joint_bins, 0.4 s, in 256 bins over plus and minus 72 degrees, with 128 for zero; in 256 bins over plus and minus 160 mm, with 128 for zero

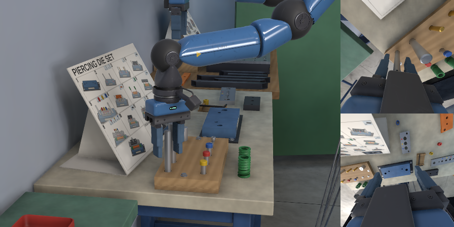R joints -22 45 70 0 -115 22, 626 0 295, 0 0 -100, 0 -100 0, 94. L joints 29 36 48 0 -84 -79, 567 487 87, 0 0 -100, -76 -65 0, 44. Torso joints 835. Base. Camera 341 1611 513, 18 -94 -28, -98 -19 -1

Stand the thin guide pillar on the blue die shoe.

128 128 128 128 128 128 255 128 128 128 128 128 128 1 128 128 128 128
